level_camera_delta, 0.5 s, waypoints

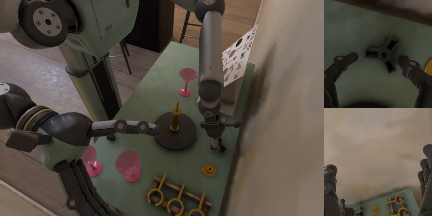R -46 281 85, 90 17 -41, -44 38 -81, 126, tips 0 -75 145, 23 74 147, 0 74 147, -23 74 147. L 252 721 361, 36 93 -9, -27 1 -96, 61, tips 0 40 145, 23 -102 129, 0 -39 147, -23 -98 133. Base. Camera 761, 1 80 60, 100 -1 0

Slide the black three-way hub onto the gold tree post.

R500500500500500500500 L506516499500500500501t500500500i500500500m500500500r500495495 B500500500
